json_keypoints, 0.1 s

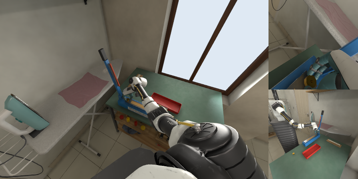R 549 -293 96, 1 0 -100, 62 78 0, 19, tips 16 28 124, 24 62 125, 6 63 125, -10 42 56, -22 42 51. Base. Head -33 46. Camera 59 -48 792, 58 -37 -72, -54 -84 0
{"arm": {"points": [548.5, -293.5, 215.9, 537.0, -308.7, 95.9, 561.3, -278.1, 96.0], "thumb": [15.6, 28.3, 124.2], "index": [23.7, 62.2, 125.3], "middle": [5.8, 62.7, 125.4], "ring": [-10.4, 42.0, 56.1], "little": [-21.9, 41.6, 50.6]}, "base": [0.0, 0.0, 0.000], "head": [-0.569, 0.808]}

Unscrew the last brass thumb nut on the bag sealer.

{"arm": {"points": [549.7, -294.6, 215.9, 544.0, -304.8, 95.8, 554.4, -282.5, 96.0], "thumb": [14.9, 45.1, 119.3], "index": [22.5, 55.3, 123.1], "middle": [5.5, 54.5, 122.3], "ring": [-10.7, 42.2, 55.8], "little": [-21.5, 41.6, 50.5]}}
